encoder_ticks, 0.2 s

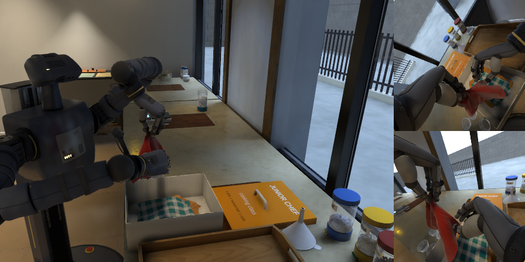R joints 89 44 -80 93 143 -49 3, 506 -17 256, -50 66 -55, 70 69 18, 13, tips 15 33 124, 21 62 125, 4 61 126, -12 61 122, -28 62 109. L joints 134 16 -96 93 100 -98 84, 474 25 335, -11 8 -99, -97 -23 9, 0, tips 16 -35 125, 22 -49 125, 4 -50 126, -13 -47 122, -28 -49 109. Torso joints 561. Base. Camera 1010 -778 707, -39 85 -35, 91 42 1
3063,2547,1141,3104,3675,1491,2080,13,15,33,124,21,62,125,4,61,126,-12,61,122,-28,62,109,3571,2229,952,3110,3183,932,3004,0,16,-35,125,22,-49,125,4,-50,126,-13,-47,122,-28,-49,109,561,0,0,2048

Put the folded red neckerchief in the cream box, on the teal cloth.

3063,2547,1141,3104,3675,1490,2081,16,15,30,124,21,64,125,4,64,126,-12,64,122,-28,67,109,3571,2229,952,3110,3184,932,3003,0,16,-52,119,20,-40,122,4,-45,123,-13,-47,122,-28,-49,109,561,0,0,2048
